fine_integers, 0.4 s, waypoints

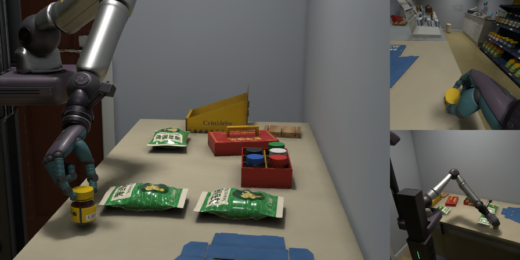R 267 -565 79, 37 -30 -88, -64 -77 0, 23, tips 15 18 124, 16 70 125, 6 44 70, -10 40 62, -21 39 56. Base. Camera 472 -1602 458, 2 97 -24, 100 -2 0
26710,-56490,7864,27206,-9887,6904,2343,1495,1827,12417,1573,6952,12512,642,4388,7008,-973,3983,6166,-2065,3930,5550,0,0,0

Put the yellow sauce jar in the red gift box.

31801,-51583,14864,28382,-7404,7189,828,1690,3410,12134,1738,5545,12133,646,4392,6518,-966,4068,5717,-2098,4012,5235,-8,-57,0
